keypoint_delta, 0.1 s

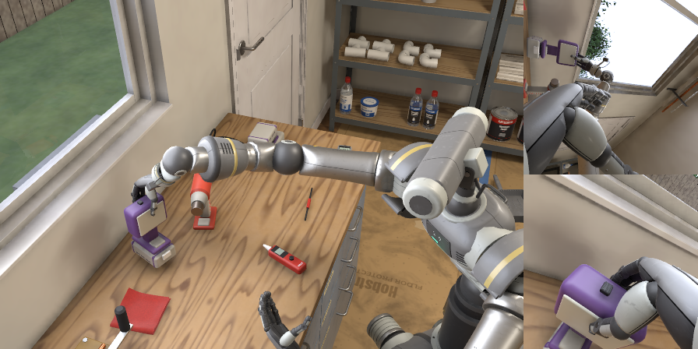R -340 982 1132, -15 98 -16, -78 -2 63, 43, tips 13 9 105, 18 65 105, 4 65 106, -10 65 102, -22 64 91. L 27 988 793, 29 -87 40, 84 3 -54, 81, tips 12 17 99, 18 -96 100, 3 -97 101, -11 -97 98, -24 -95 81. Camera 1179, -2 61 79, 100 3 0

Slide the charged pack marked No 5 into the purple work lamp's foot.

R501496500488500509511501490t503548481i499475492m500484495r500494499l500497500 L501499500t500500500m500500500r500500500l500500500
